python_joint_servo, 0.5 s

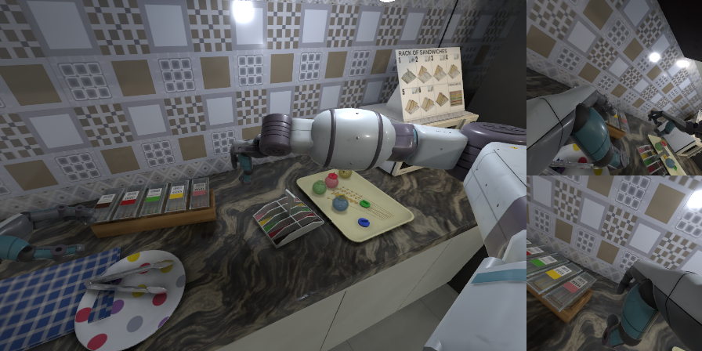R joints 96 71 -79 120 46 -60 72, 713 -314 188, 20 15 -97, 97 -17 17, 29, tips 24 24 133, 24 92 135, 8 55 93. L joints 42 36 -11 113 89 -58 42, 658 107 232, -19 -93 -30, -98 20 0, 82, tips 21 -7 153, 30 -109 155, 6 -109 154. Torso joints 500. Base. Head -34 35. Camera 175 -50 595, 68 -46 -57, -56 -83 0
right.servo_j([1.679, 1.246, -1.374, 2.096, 0.808, -1.048, 1.250])
right.gripper.move(0.029)
right.move_thumb(0.024, 0.024, 0.133)
right.move_index(0.024, 0.092, 0.135)
right.move_middle(0.008, 0.055, 0.093)
left.servo_j([0.726, 0.626, -0.184, 1.972, 1.557, -1.020, 0.730])
left.gripper.move(0.082)
left.move_thumb(0.021, -0.007, 0.153)
left.move_index(0.030, -0.109, 0.155)
left.move_middle(0.006, -0.109, 0.154)
torso.move(0.500)
base.move(0.000, 0.000, 0.000)
head.move(-0.598, 0.607)

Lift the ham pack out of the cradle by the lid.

right.servo_j([1.706, 1.167, -1.389, 1.934, 1.094, -0.859, 0.715])
right.gripper.move(0.030)
right.move_thumb(0.024, 0.023, 0.133)
left.move_thumb(0.022, -0.007, 0.153)
